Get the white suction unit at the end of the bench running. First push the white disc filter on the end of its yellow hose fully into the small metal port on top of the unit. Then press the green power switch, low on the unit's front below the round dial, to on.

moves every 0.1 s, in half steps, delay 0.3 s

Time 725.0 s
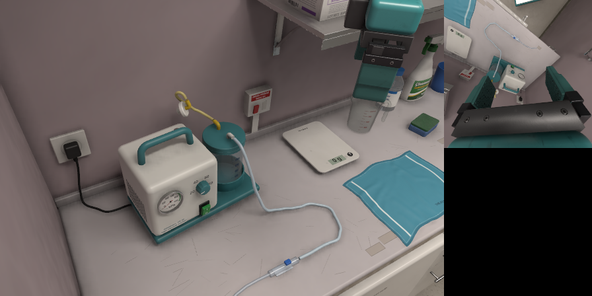C542 R551568355500600500471500404094e603527301

hold
R497504503501506504500
R490510512501516511500
R483516520500530519500
R477524528498542527500
R469530539496554534500
R463534547492562539500
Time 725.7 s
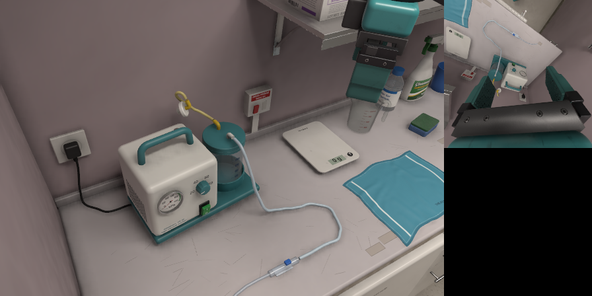C542 R549570358492600501460498408094e603527302

R461540553487566542500
R460542557482566545500
R457542560478564546500
R455542564473562546500
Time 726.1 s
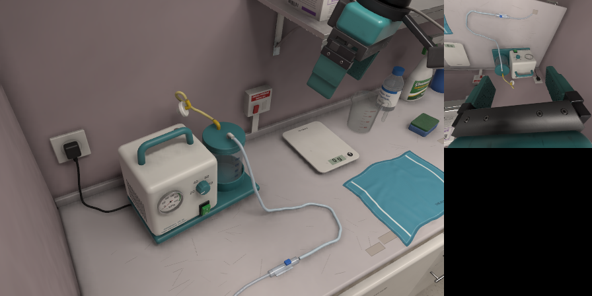C542 R541578367466594504428477435094e603528305

R455544564470560545500
R457544564467558546500
R454546568465556548500
R456546568460552548472
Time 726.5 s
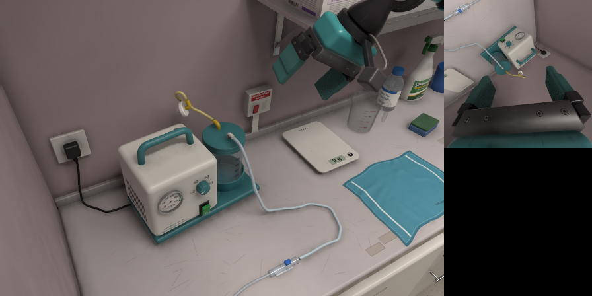C542 R532587380440579509421442480094e601530315

R454546570458550550500
R456546570458546550500
R456546570455544551500
R454550574450542554500
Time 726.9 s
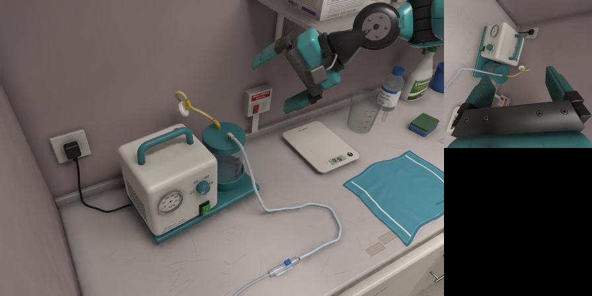C542 R523596393422561516443421524083e598535326

R456548570452536554500
R456550570450534556500
R453552571449532558500
R454550570449528558500
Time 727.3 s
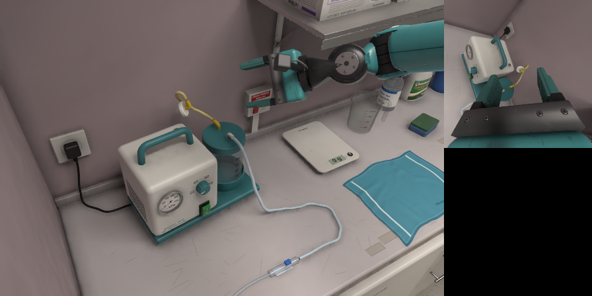C542 R514605409410536526488424563066e593546343

R456550568450526560500
R458548562452522563500
R459548559452518563500
R463546553455514559500
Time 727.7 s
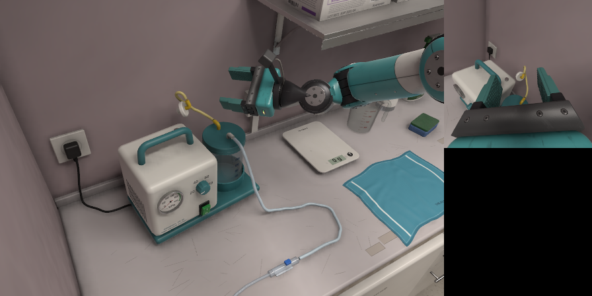C542 R504616424408509538531457585066e585565358

R463544545470510545500
R460550542484506524500
R465544531495504511500
R474532517
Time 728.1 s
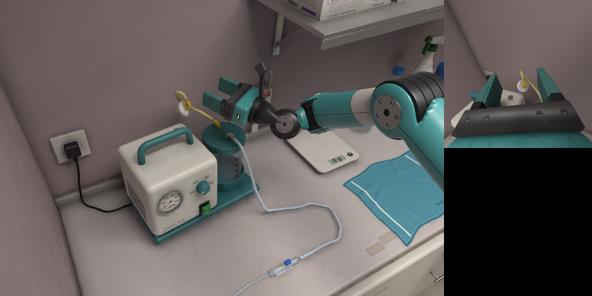C542 R495627438416483551550510586066e575592367

R483520509
hold
hold
hold
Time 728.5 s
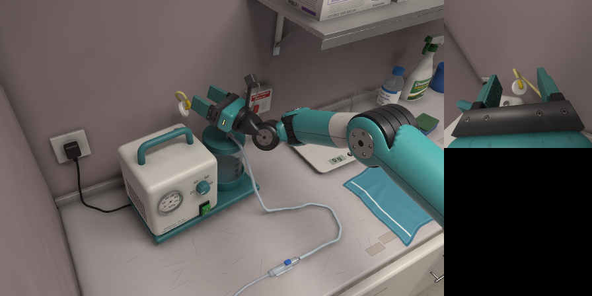C542 R489635443417480553551514585066e571605368

hold
R491504501501500498484
R484510505501500498464
R476516509
R476516509502502501486
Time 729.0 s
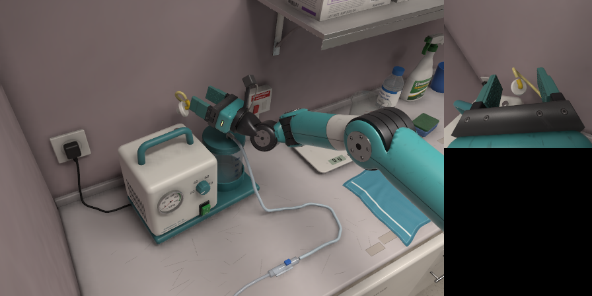C542 R489635443417481553551514585064e570606368

R477514508
R479512506502502499500
R486510506
R491506503
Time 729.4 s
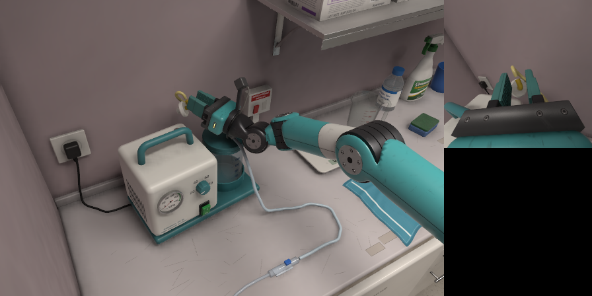C542 R484638445418480553551513585028e568612367

hold
hold
hold
R500502500500500500472
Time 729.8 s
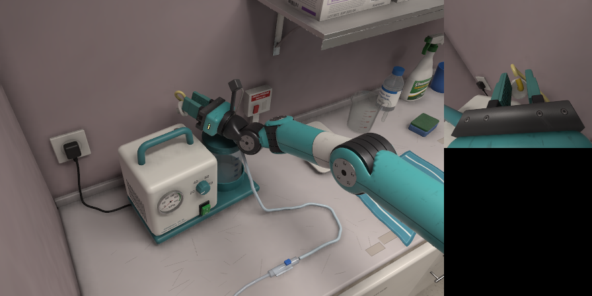C542 R481639446418480553552512585028e566619366

hold
hold
hold
hold
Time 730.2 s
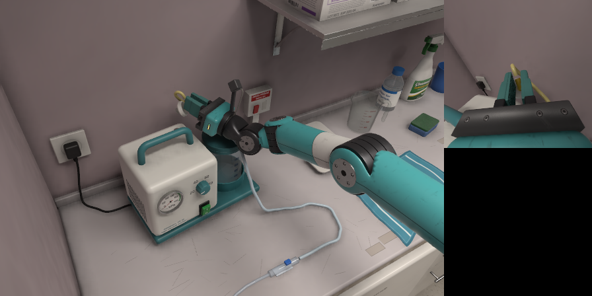C542 R481640446418480553552512585010e566619366

hold
R496496501497500489500
R492490500494502477500
R489480495493502467500
R486480490493502460500
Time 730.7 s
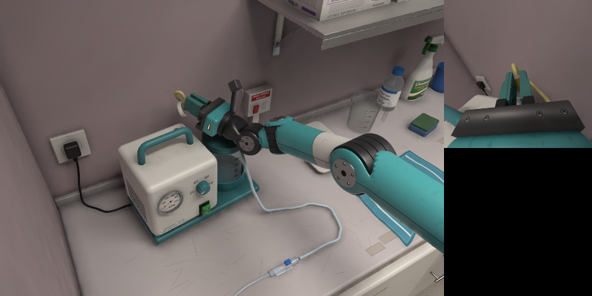C542 R481640446418481553552512585010e566619366

R482482484493502456500
R482486478491502453500
R484492476489502453500
R483496474489502453500
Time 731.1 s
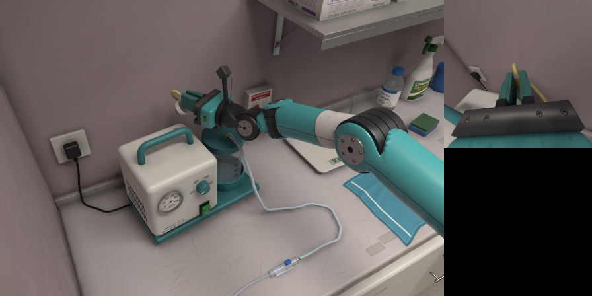C542 R478636444417509555555500583010e564599363

R481504473491504455500
R480508475493504456500
R482516478493502456500
R485518481492502458500
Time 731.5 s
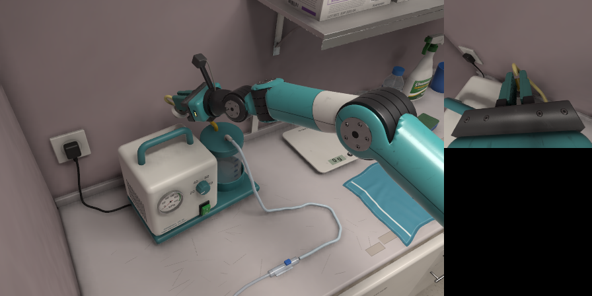C542 R475636439427540555555487583010e559588357

R488518486493502467500
R492514491494502477500
R497508495
hold
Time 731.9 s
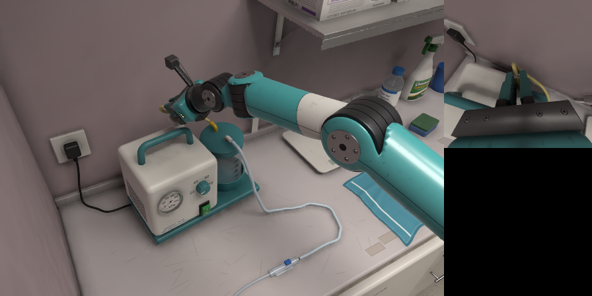C542 R471639435443563553550475583010e553593353

hold
hold
hold
R499502498501492490500
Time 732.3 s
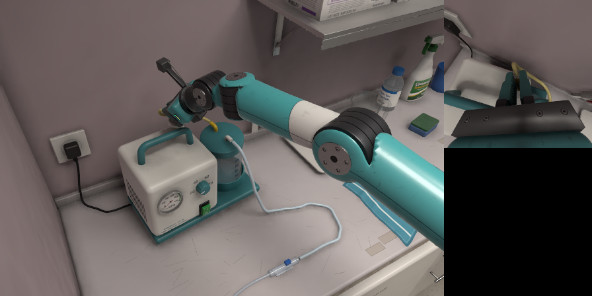C542 R471640434446566553549474583010e552596352

R499504498503486482500
R499508498504488487500
R498508499
R500508500
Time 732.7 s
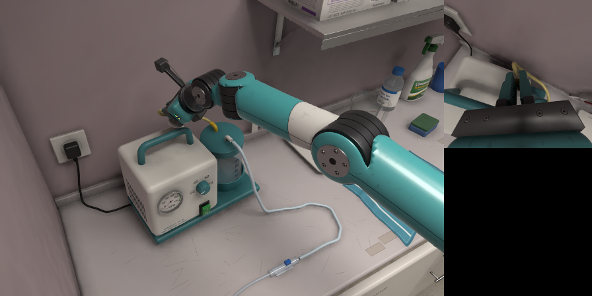C542 R471641434448569551543470585010e551599353

R500508500
R502506499
R500510500
R500518500
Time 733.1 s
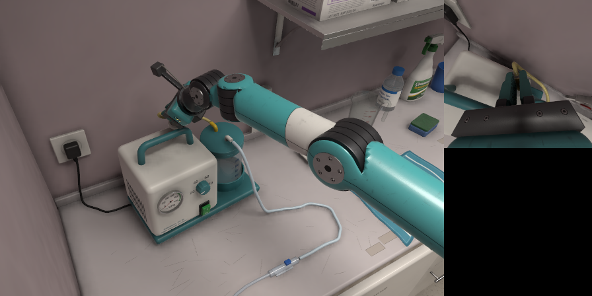C542 R470642434448569550541468586010e551601353

R500524500
R500530500
R500536500
R500538500
